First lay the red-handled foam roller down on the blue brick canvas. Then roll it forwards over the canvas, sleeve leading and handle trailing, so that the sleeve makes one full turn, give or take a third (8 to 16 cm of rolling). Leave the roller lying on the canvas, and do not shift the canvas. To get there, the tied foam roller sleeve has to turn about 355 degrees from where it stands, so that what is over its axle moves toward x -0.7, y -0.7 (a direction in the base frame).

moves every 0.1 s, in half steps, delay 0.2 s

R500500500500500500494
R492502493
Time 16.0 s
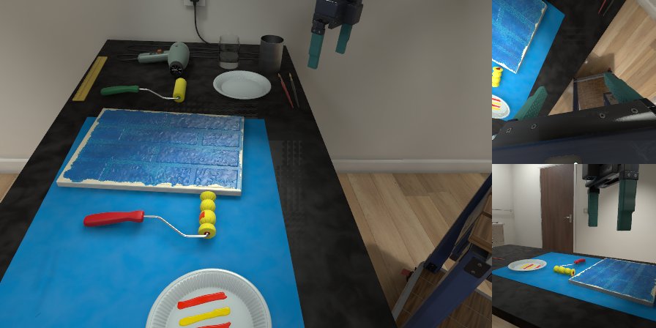C541 R550578434500600500566500575110e643440406

R481506485500498502488
R460512469502494502500
R439518454502490504494
R418524438502484506500
R405528427501480508494
R393530419503476510500
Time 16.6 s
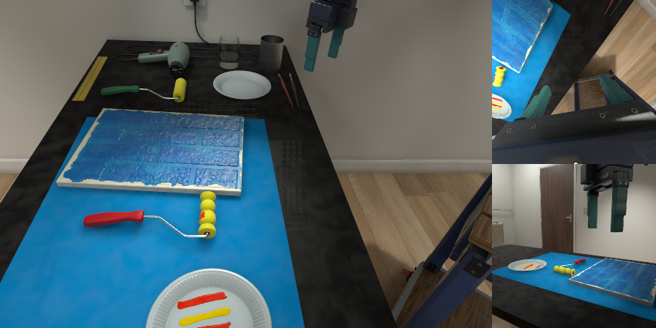C541 R545580430499600501564500577092e639442405

R390532414503476510493
R388532414503474512500
R388534414503474512494
R388534412503474512500
R388534412505474512494
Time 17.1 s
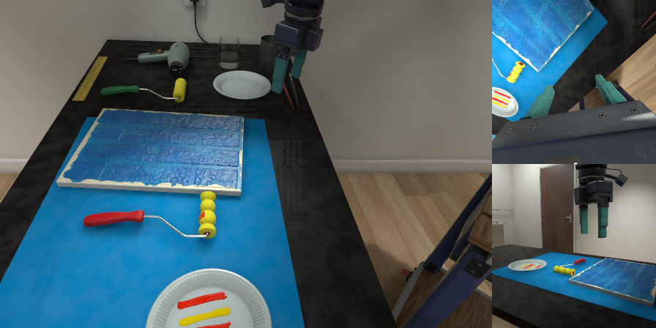C541 R524586415493600502552502586079e626449402

R388532414503474512500
R388532414503472512494
R388532414503472512500
R388534412503472512494
R390536414503474512500
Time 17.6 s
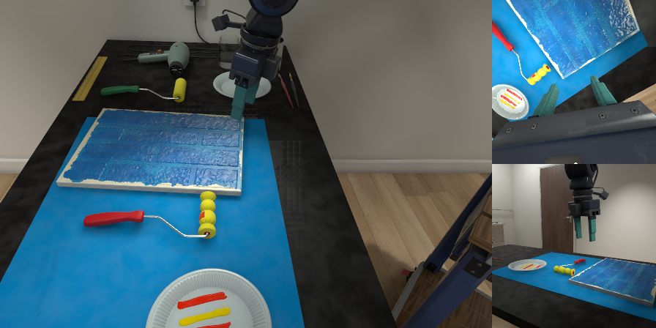C541 R501592398485599502535503594061e611460398

R390538414503474512500
R391542416505474512500
R391546416505474512500
R393554419503474512500
R395562421503474512500
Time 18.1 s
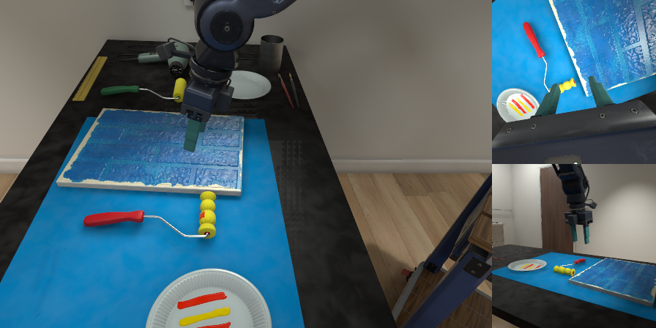C541 R479600381477597501516503599055e596473392

R405566427503476510500
R418568434503480510500
R435560450501486508500
R454550463502490506500
R471534478500494504500
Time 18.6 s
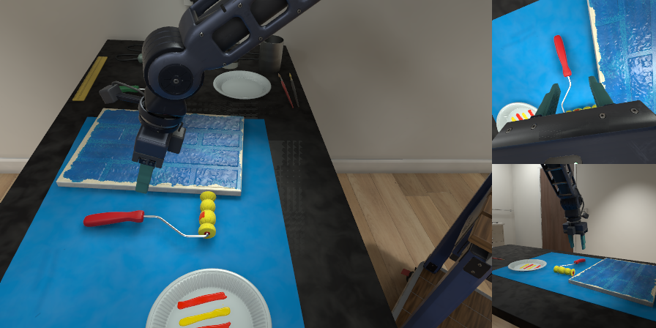C541 R458612365470595499499500600055e582492385

hold
hold
hold
hold
R494512502
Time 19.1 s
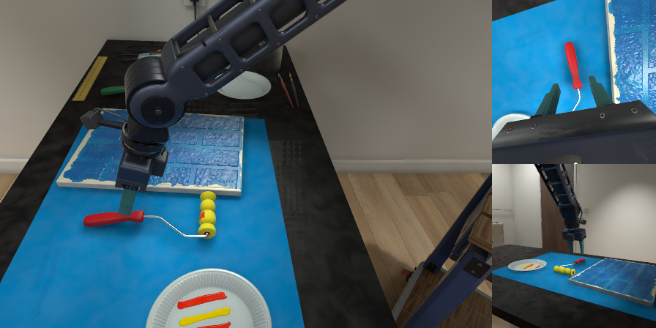C541 R452619360468595498494500600055e577500383

R488524503
R482546505
R480560505
R482564503
R488560501
R494546500
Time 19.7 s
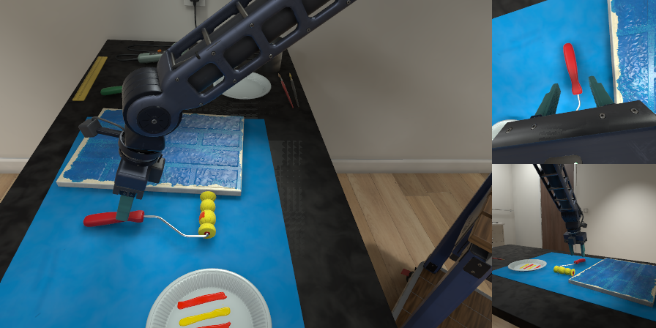C541 R450624361468595498494500600055e575505383

R498536500
R500520500
R500510500
hold
R500502500500498500460
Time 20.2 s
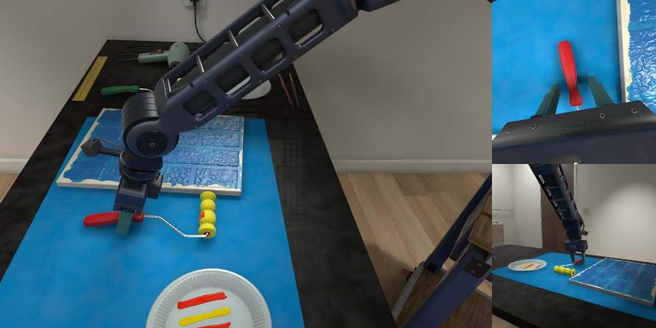C541 R448634361468595498494500600055e572512382

R500500500500498500460
R500500500500500500460
hold
R500500500500500500461
hold
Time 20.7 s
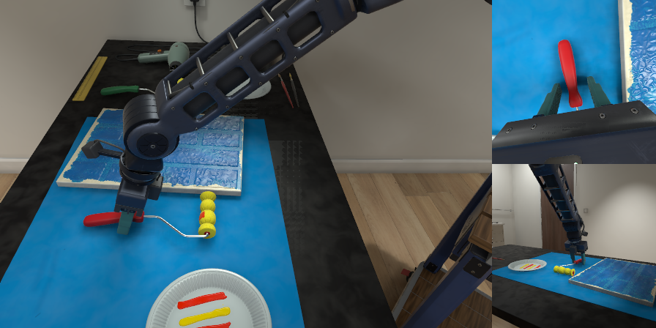C541 R448634361468595498493500600039e571513383

hold
hold
hold
hold
R500496498
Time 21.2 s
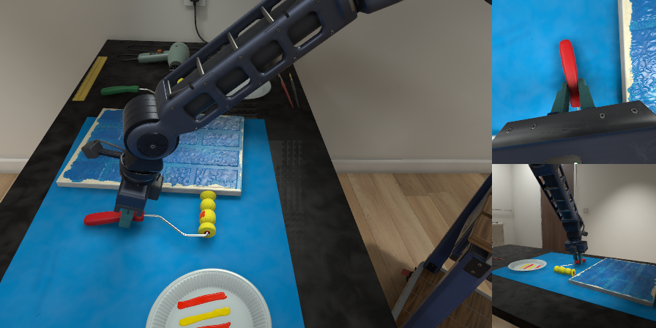C541 R448634361468595498494500600018e571513383

R500486498
R500472500
R500452500
R500438500
R500438500
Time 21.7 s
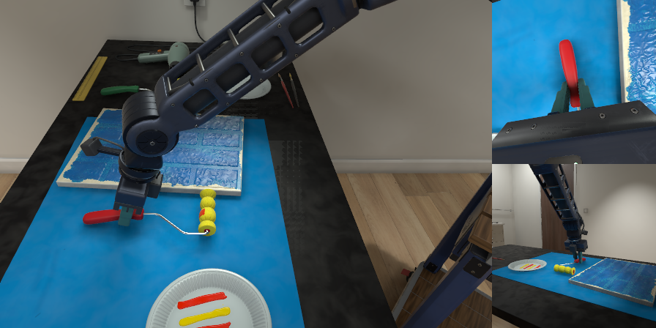C541 R448632361468595498493500600018e572512383

R502450500
R502470500
R500482500
hold
hold
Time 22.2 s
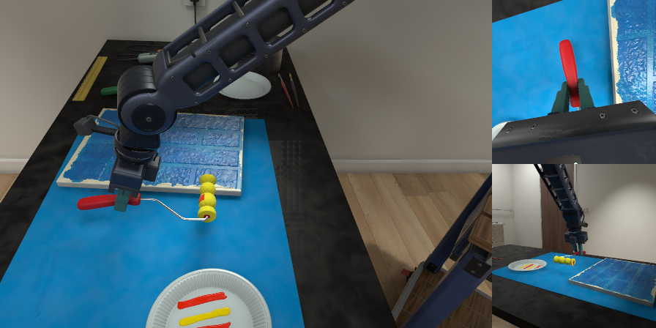C541 R448622361468595498493500600018e574506383

hold
hold
R497500514
R492498530500502500500
R484496555
R477494577500504500500
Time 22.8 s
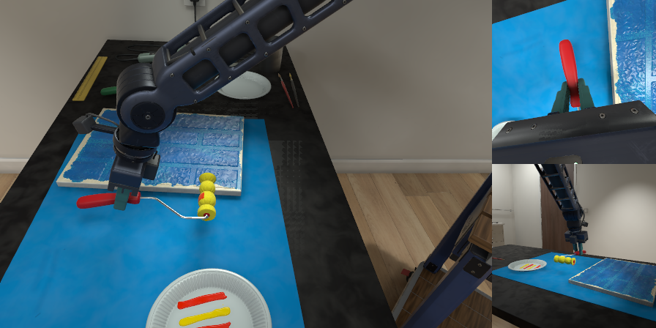C541 R448622362468595498493500600018e575505383

R471494600500504500500
R466494614500506500500
R465494626500506500500
R463496628500506500500
R463498630500506502500
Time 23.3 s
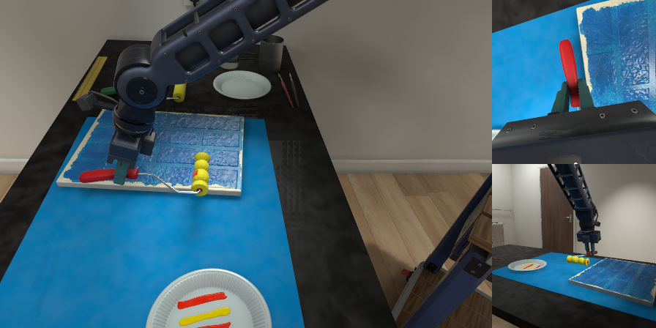C541 R443621379468595499496500600018e573509391

R463498630500506502500
R463500628
R463502626502504500500
R468516614502504500500
R474530594500504500500
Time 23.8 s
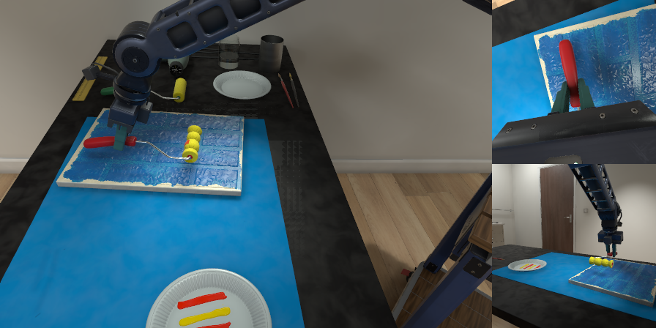C541 R436620405467595500500500600018e571517404

R482540565
R489542537
R495536516
R497532508500500500521
hold
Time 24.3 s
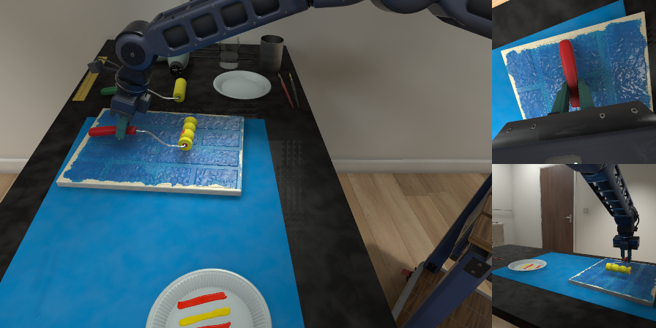C541 R431627421468595500502500600018e569530412

R500510500
hold
hold
hold
hold
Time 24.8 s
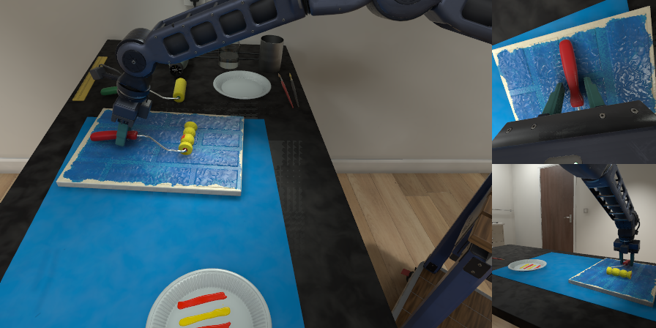C541 R431630421468595500502500600039e568533412

hold
R500500500500500500462
hold
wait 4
R500496500502500504500
R500492500501500508500
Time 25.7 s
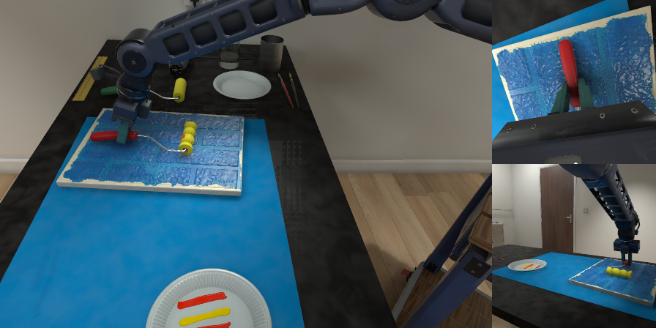C541 R431630421468595500502500600018e568533412

R504490500501500510500
R510492501
R522494501499500508500
R536498500e521444519
R548498499e525434520
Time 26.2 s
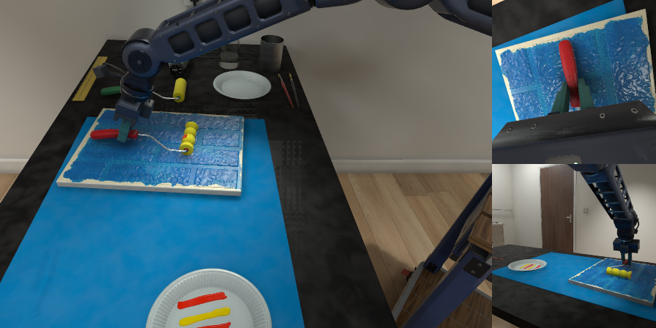C541 R432629421463593501502500600018e569529413

R556498498500500502500e527432518
R558500498
R560500498
R560500498500500502500
R560498498
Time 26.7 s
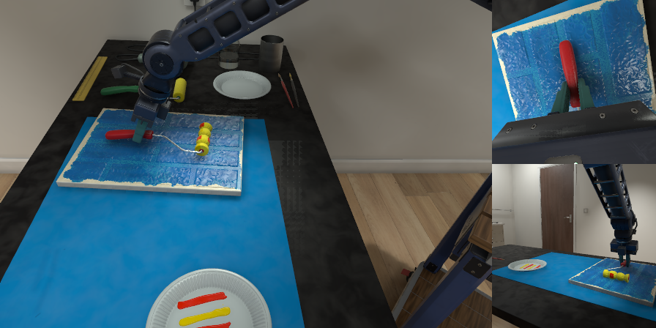C541 R442629421462592501502500600018e574517416

R560500498
R560502500
R554504500
R542506501
R526508500
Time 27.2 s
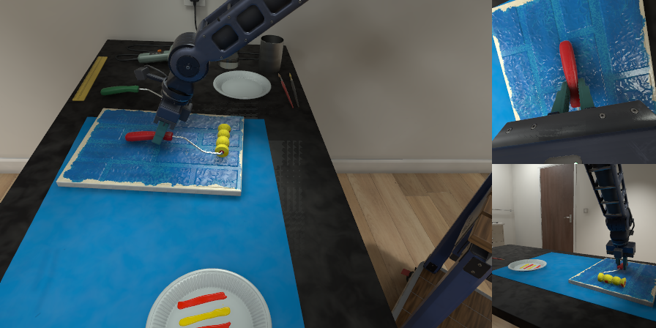C541 R454629421461592501502500600018e579505417

hold
hold
R500500500
R500500500
hold
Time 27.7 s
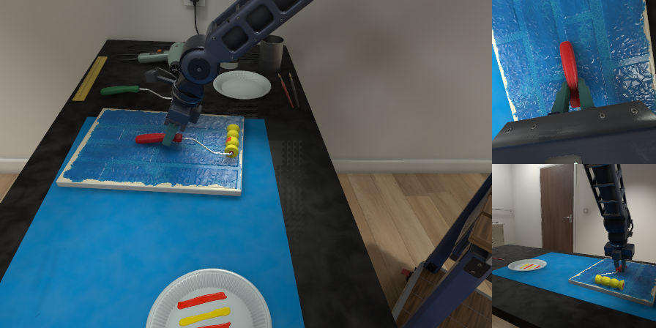C541 R459630421462592501502500600018e581501417

hold
hold
R500500500500500502525
hold
hold
hold
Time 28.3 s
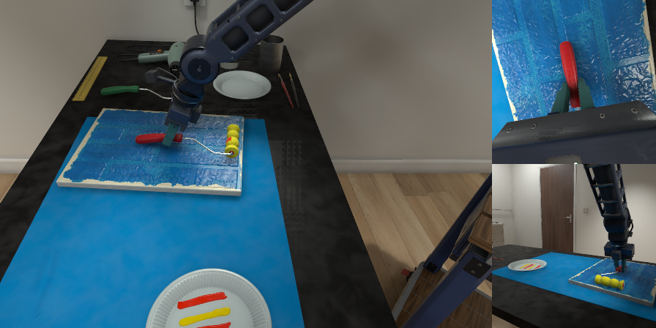C541 R459630421462592501502500600018e582501417

hold
hold
R500494500500500500522
R500482500
R502462500500500500525
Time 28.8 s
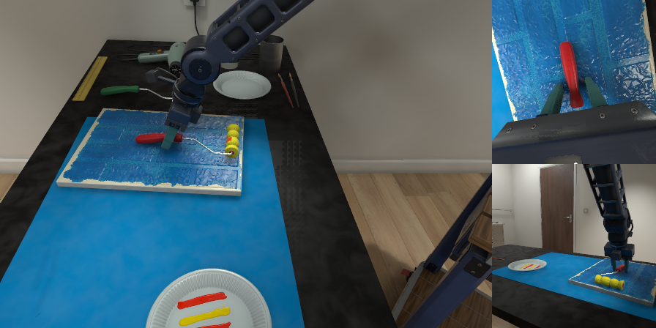C541 R459630421461592501502500600052e582501417

R506438500
R512416501500500500525
R522396499
R530392498
R534396498
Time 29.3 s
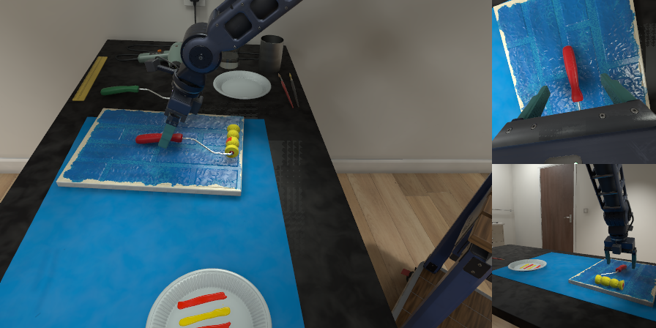C541 R459622421461592501502500600108e585496417

R532416498
R526436500
R518458499
hold
R506490500
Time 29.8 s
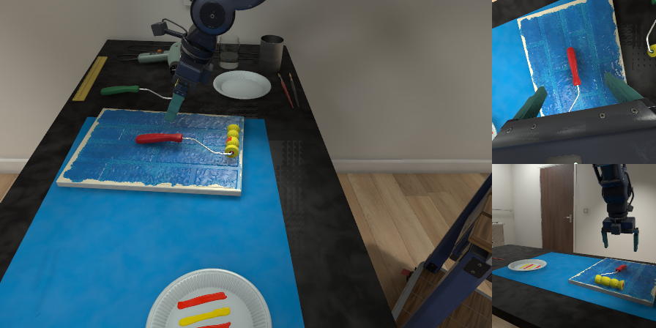C541 R465603420461592501502500600110e594482417

hold
hold
hold
hold
hold
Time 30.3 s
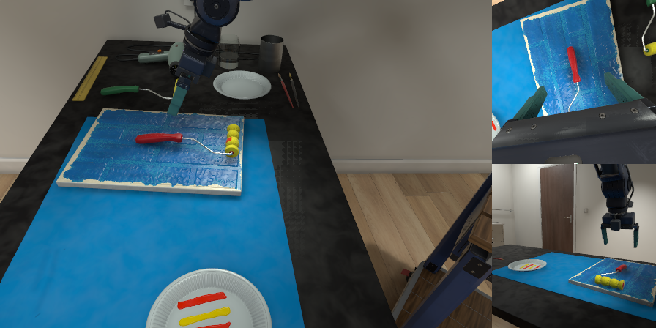C541 R467600420461592501502500600110e596479417

hold
hold
hold
hold
hold
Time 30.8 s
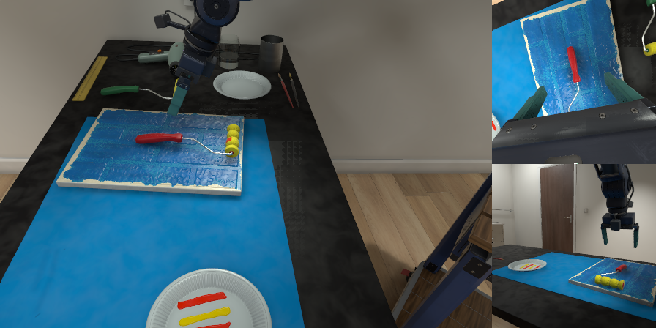C541 R467600420461592501502500600110e596479417

hold
hold
hold
hold
hold
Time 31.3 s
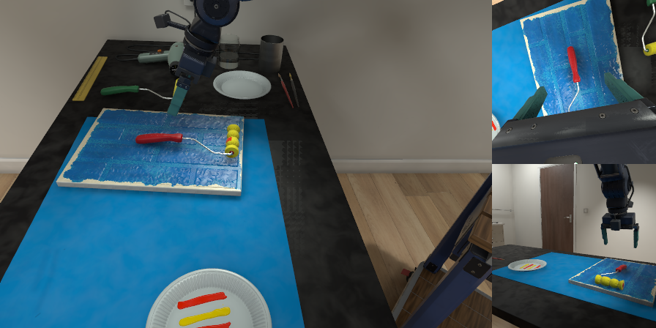C541 R467600420461592501502500600110e596479417

done
